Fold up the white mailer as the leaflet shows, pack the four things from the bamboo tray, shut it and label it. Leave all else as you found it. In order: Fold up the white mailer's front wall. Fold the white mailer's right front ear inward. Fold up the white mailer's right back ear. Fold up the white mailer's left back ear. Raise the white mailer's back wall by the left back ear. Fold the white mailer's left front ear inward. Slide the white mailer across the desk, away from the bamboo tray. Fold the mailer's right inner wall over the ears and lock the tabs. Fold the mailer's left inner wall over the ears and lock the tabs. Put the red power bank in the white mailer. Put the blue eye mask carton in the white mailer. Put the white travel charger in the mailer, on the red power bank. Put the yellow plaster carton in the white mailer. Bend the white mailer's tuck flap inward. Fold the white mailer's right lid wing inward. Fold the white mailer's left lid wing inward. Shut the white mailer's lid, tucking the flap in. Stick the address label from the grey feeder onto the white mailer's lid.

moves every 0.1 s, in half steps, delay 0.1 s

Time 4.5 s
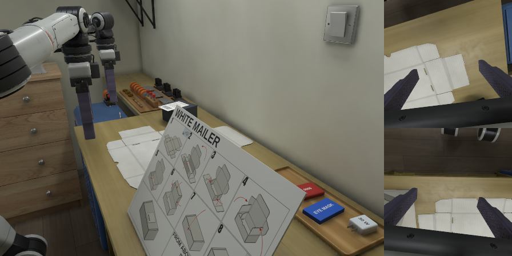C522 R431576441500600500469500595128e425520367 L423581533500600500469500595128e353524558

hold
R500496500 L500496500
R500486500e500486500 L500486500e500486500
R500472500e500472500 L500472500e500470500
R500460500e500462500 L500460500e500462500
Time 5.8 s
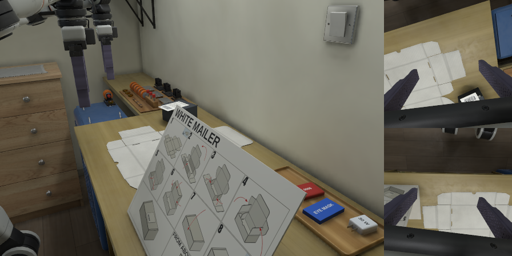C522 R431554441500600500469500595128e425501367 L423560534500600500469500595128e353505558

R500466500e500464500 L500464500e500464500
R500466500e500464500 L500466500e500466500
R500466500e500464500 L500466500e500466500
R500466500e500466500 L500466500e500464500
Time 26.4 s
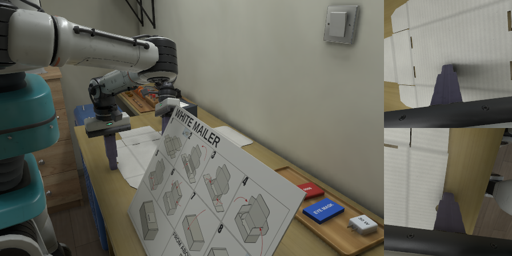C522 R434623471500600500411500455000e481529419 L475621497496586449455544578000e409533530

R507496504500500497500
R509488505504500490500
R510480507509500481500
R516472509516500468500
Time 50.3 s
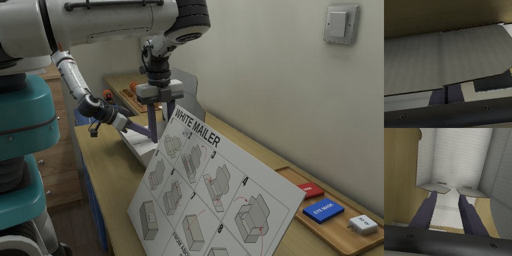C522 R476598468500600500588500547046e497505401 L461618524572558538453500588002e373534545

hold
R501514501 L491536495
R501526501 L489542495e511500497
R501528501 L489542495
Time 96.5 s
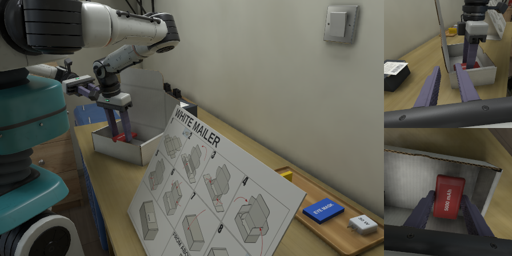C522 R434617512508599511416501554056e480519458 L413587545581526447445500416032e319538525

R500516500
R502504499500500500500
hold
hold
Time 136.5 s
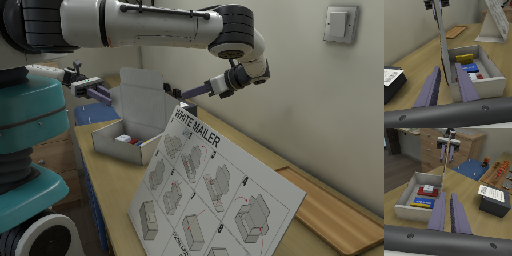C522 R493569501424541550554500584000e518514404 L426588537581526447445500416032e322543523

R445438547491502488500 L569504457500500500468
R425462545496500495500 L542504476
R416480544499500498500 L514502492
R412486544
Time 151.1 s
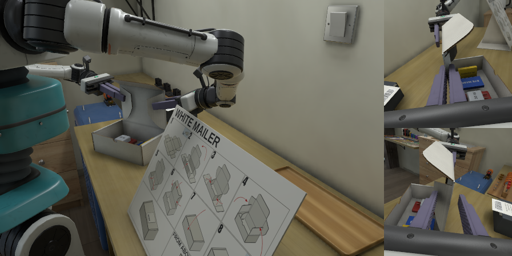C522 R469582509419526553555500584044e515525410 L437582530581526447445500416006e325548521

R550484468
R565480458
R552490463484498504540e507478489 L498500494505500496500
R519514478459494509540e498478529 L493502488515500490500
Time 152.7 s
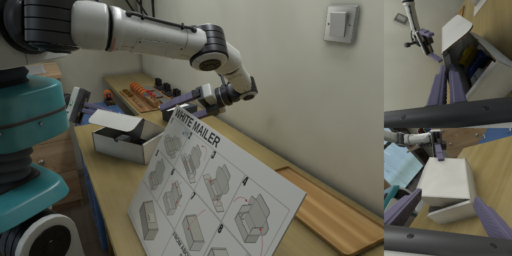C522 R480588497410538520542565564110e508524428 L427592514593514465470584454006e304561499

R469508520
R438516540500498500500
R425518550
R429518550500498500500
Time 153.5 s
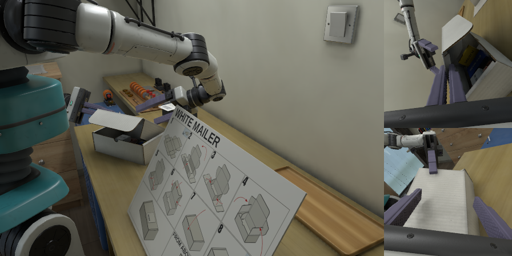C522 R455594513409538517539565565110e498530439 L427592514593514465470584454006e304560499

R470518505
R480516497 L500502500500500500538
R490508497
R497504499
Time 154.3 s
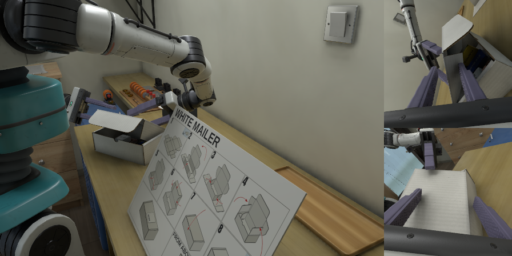C522 R449598514409538517539565565110e496531441 L427593514593514465470584454044e304561499

L478494508e484486504
L455490517
L435490525
L428486523496502501460
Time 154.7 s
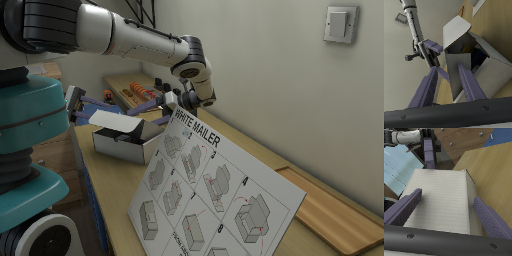C522 R449598513409538517539565565110e496531441 L420591517593514465470584454044e300558499

L443478496480504516460
L466472466463506531460
L476468453455506539500
L477466451451506540469
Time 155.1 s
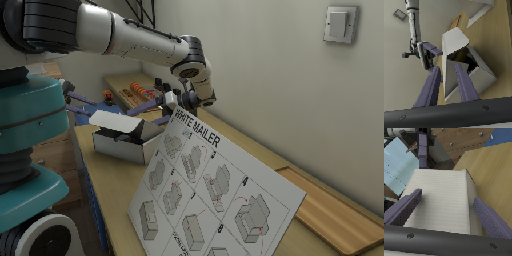C522 R449598513409538517539565565110e496531441 L409586514589522459456567440021e291548501

L475466450451506540500
L476464449453506539500
L482466447453506539500
L496472444454502537500
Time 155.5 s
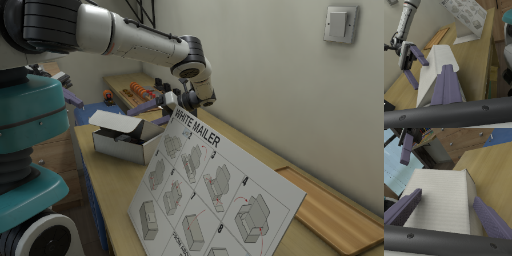C522 R449598513409538517539565565110e496531441 L404578503579530446439526425000e287535505

L531492446466492524500
L562512449483482511500e514522503
L579524453495476504500e520532503
L583526458500476500500e527540503
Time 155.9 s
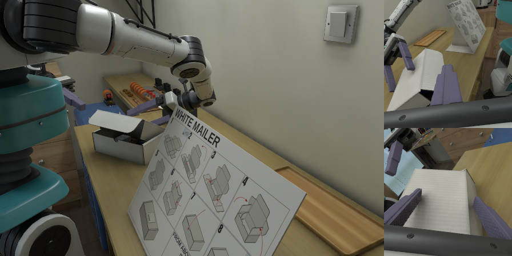C522 R449598513409538517539565565110e496531441 L412578491578531446443500418000e289536507

L583526460500476500500
L578524464500476500500
L547514478502484499500
L515504494
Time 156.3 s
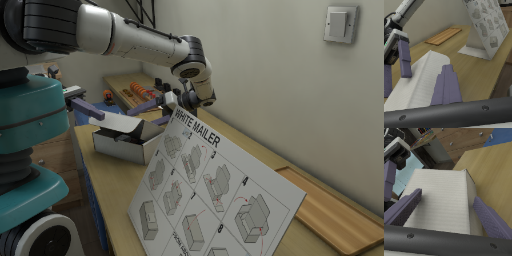C522 R449598513409538517539565565110e496531441 L429583482586531460458499409000e297545508

hold
hold
L505514502
L510528503
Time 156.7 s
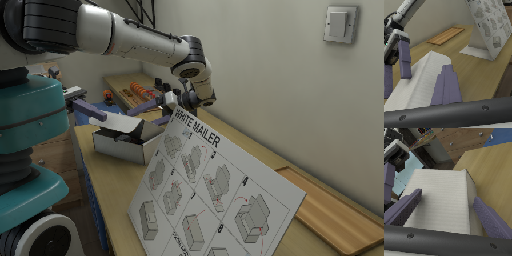C522 R449598513409538517539565565110e496531441 L430584482587531461459500409000e298545509

L512532508
L513530517
R500500500 L514524525
R501500502498500501500 L518518530
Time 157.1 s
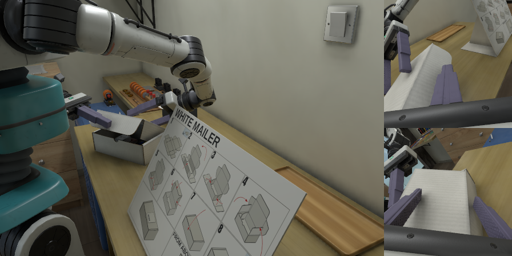C522 R449598513409538517539565565110e496531441 L432591484587531461459500409000e301550507

L518512532
R500502500 L518508530
R499506496507498495500 L512508519
R498512494514498491500 L503510507
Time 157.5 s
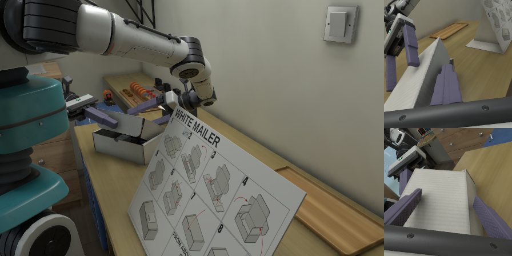C522 R449598514409537517539566564110e496531441 L436593489586531460459499409000e305553508

R495516493515500490500 L499510503
R495516493515500490500 L497510499
R497516493514498491500 L499510496
R497516493514498491500 L498508494
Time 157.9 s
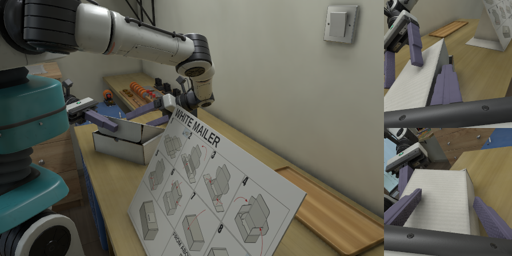C522 R449600513411541521543556571110e500530438 L435597489586531461459499409000e305555507

L499504496
hold
hold
hold
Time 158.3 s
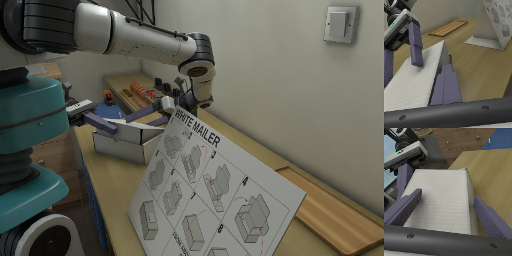C522 R448601512412542523544552573110e501529436 L435598488586531461459499409000e305555506

R499510498506500493500 L500500500
R499516496510500492500 L492502497
R498518494510500492500 L459488488501502497500
R497518497508498493500 L423474484499508498500
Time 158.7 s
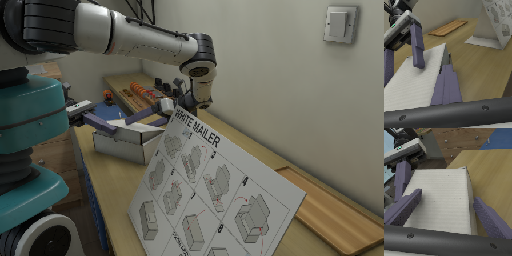C522 R448603512413544525545548575110e502529435 L433598488587531461459500409000e304555505

R499516498509498495500 L414466515500516500500
R500518500507500495500 L419464552500524500500
R502520499505502496500 L422464570498526501500
R500518500503500497500 L421462573499528498500
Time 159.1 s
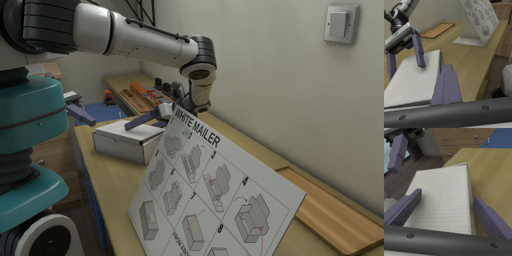C522 R448606511415545526546543578110e502531434 L417592492582531452449500414000e293546504

R500518500 L421462573499528498500e504468526
R501516502502500499500 L427464568500524500500e510474526
R501510502 L456476542500516500500
R501504502 L486492514
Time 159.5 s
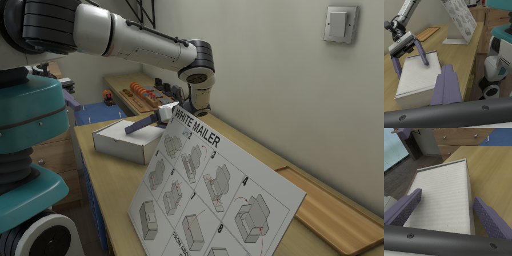C522 R448609511415545527546541578111e501533434 L398583509571531436433501426000e293539509

R505486507
R507470512e508472505 L500502500
R504472511
hold
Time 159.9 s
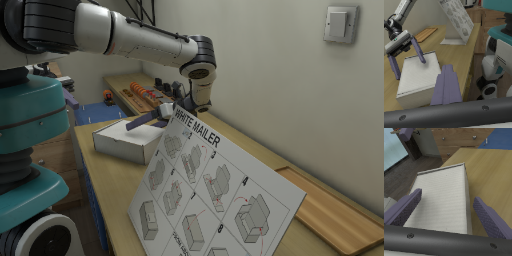C522 R449605513415546527547541578110e502530434 L398582509569531435432500427000e294539510

hold
hold
R525474488 L537508535524502495526
R548448475502500499460 L573516569549502488500
R561442470503500492460 L586516581559502486500
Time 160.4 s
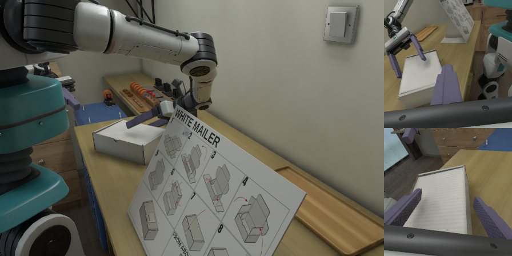C522 R450602512415546527547541578110e504528433 L400583512570534437431507428000e296540511

R560444467507500485460 L585516583561504486500
R562444461512500470500 L586516585561504486500
R565448456519500459500e538402419 L586516585559502486500e537508512
R566446454521502454460e529408408 L585514583559502486500e557506521
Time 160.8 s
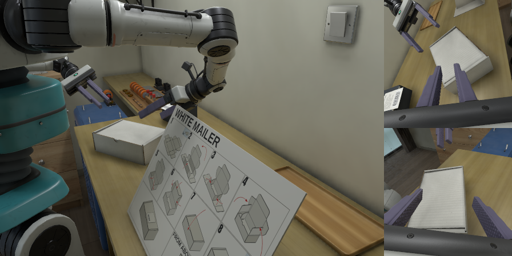C522 R464590505423555531552529580095e514513420 L420587530573551454432544442026e310545517

R559450458519502454460e520434400 L586514585559502486500
R536468476513500472460 L588512584561502486500
R510492492503498492460 L586512585561502486500
R498502501500498500460 L586512587559502486500
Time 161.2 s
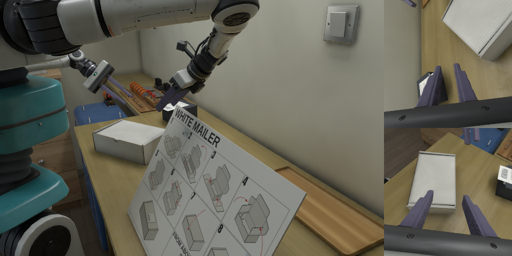C522 R476580496443571542559500581051e518498401 L439589548578558477437572470026e324547521

R498502501498500501469 L579510579555500488500
L548504548536500493500
L515502518514498497500
hold
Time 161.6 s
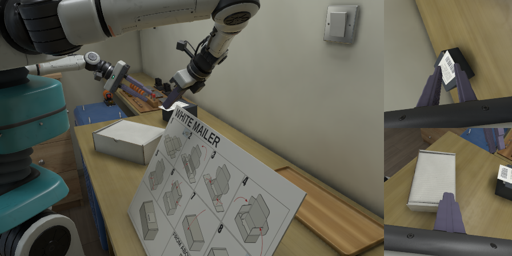C522 R477580496443571541558500581000e518498402 L454591564583556497444583501026e338549522

hold
L514520497499502479500
L526540496498502460503
L530550499498500456500
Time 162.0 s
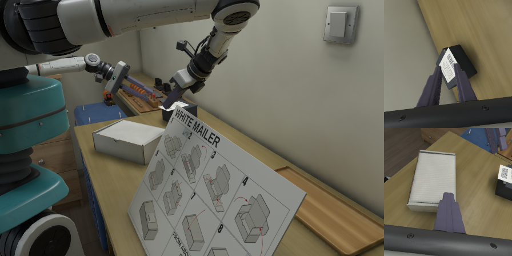C522 R476580496443571541558500581000e518498402 L455591564584554498446584502026e339552520

L532542501500500460500
L535532497501500474500
L537518497500498489500
L536510499501498497500
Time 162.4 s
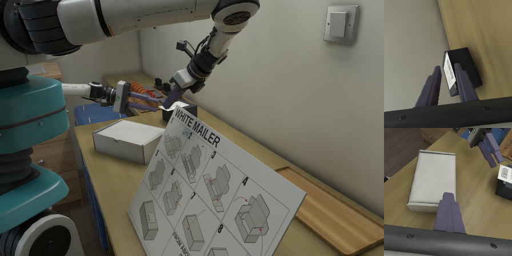C522 R476580496443571541558500581000e518498402 L463602564597524496476597500029e353562510

L532510499
L520504501
L507502502501500502471
hold
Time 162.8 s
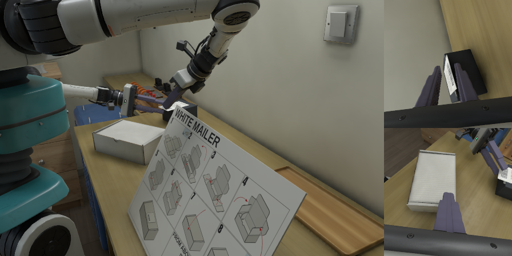C522 R476580496443571541558500581000e518498402 L469603563597523497477597501029e362559510

hold
hold
hold
hold
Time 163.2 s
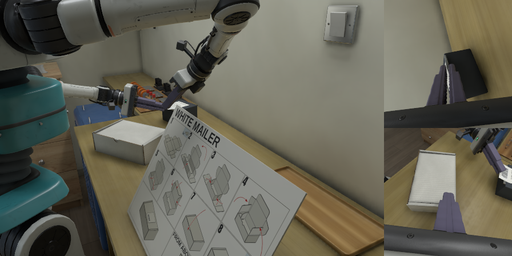C522 R476580496443571541558500581000e518498402 L470603563597523497477597501000e362559510

hold
hold
L492494497
L486484490
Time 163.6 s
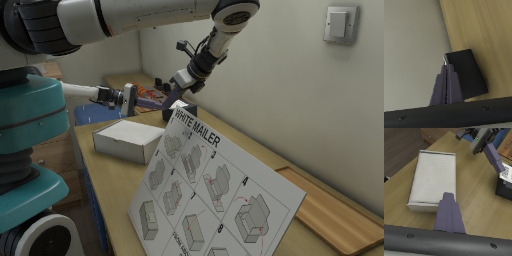C522 R476580496443571541558500581000e518498402 L470603563597523497477597501000e362559510

L480470486
L476462481
L472460476e429510499
L466458472e425504500
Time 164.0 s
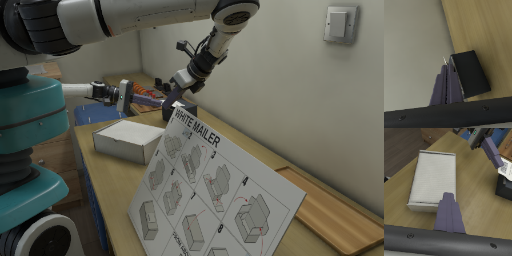C522 R476580496443571541558500581000e518498402 L466599561597524497476597501000e350564509

L456460463e419504494
L450464459
L468476472
hold
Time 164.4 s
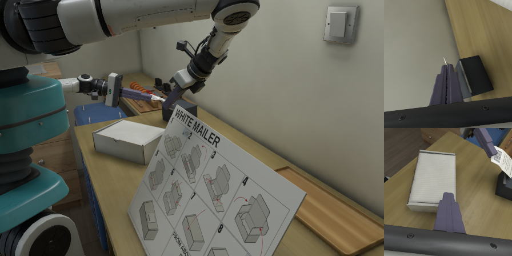C522 R476580496443571541558500581000e518498402 L456589553597524497476597501000e332564508

hold
hold
hold
hold
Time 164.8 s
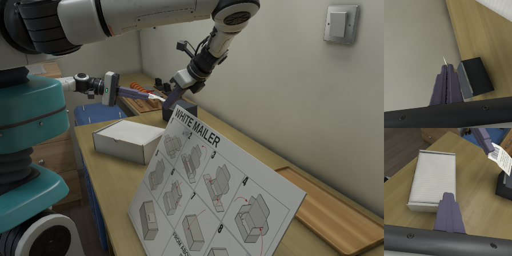C522 R476580496443571541558500581000e518498402 L455588552597524497476597501000e330564508

Le496494506
Le491484516
Le489478521
Le489476521
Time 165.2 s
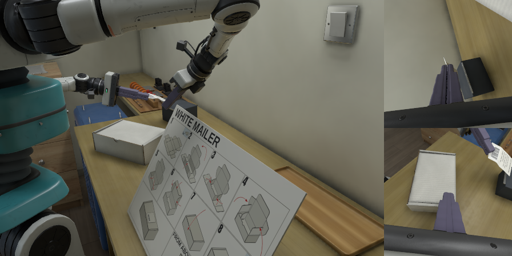C522 R476580496443571541558500581000e518498402 L455588552597523497477597501000e329563509

L497498486499498498500e480480514
L488492447497490497500
L482486408494484496500
L483484398494482496500
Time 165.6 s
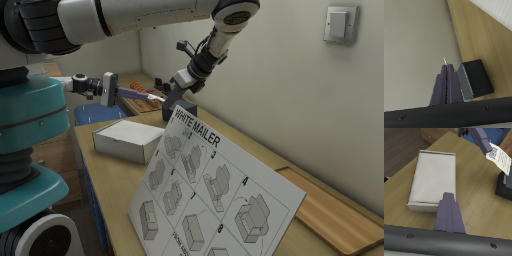C522 R476580496443571541558500581000e518498402 L454587550597523499477597500000e323559512

L483480399493484494500
L483478399493484494500e471446530
L480482396493482494500
L477488393494480496500
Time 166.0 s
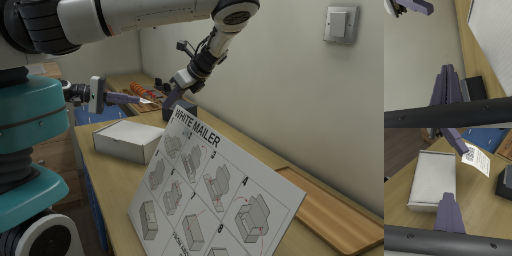C522 R476580496443571541558500581000e518498402 L450583524597519512482598492000e312550514

L479484393494482496500
L481484394494482496500
L480484403494482496500
L489488442496488495500
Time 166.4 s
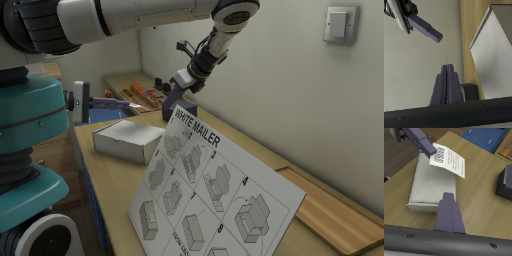C522 R476580496443571541558500581000e518498402 L445580500595517526487598485000e312555510

L498496484
hold
hold
hold
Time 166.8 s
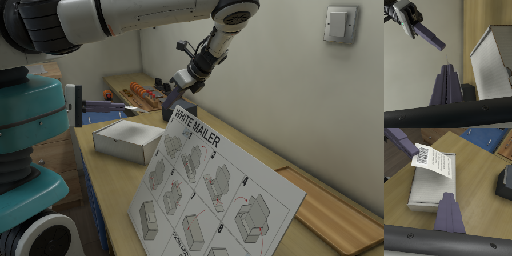C522 R476580496443571541558500581000e518498402 L443579493594516530490598482000e313560506

hold
R480500510500502500500 L496524495496506501500e493504503
R459500522500504500500 L494546489491510504500
R447502531 L495548493486506508500
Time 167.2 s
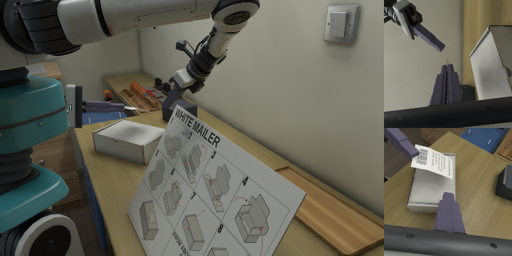C522 R475580497443571541559500581000e518498402 L443581492594516528489598481000e312560506

R444506534 L499542498481502512500
R446522533 L503538501478502515500
R450534532 L501534504480500514500
R459550526 L501532504485500510500
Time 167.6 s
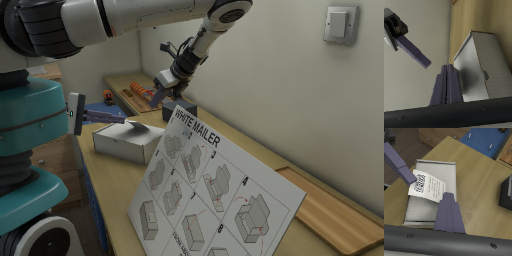C522 R463582504443571542560500580000e516498412 L443590491594527523481593469000e312559507

R465560522 L503532501488500507500
R470566518 L502530499489500506500
R478564515 L500524500491500505500
R488548509e491530521 L498514501
